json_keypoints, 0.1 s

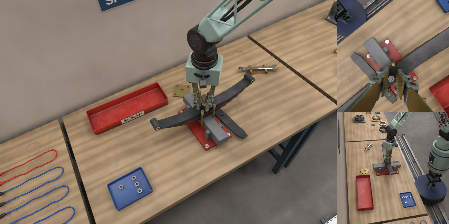R 744 167 168, 0 -1 -100, 71 70 0, 24. Base. Camera 223 539 960, 57 -23 -79, -48 -87 -9
{"arm": {"points": [744.1, 167.5, 288.3, 728.6, 151.4, 168.4, 759.7, 182.0, 168.2]}, "base": [0.0, 0.0, 0.000]}

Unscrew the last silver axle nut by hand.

{"arm": {"points": [765.2, 148.0, 288.1, 749.6, 133.1, 168.2, 779.9, 163.1, 168.1]}, "base": [-0.2, -0.1, 0.000]}
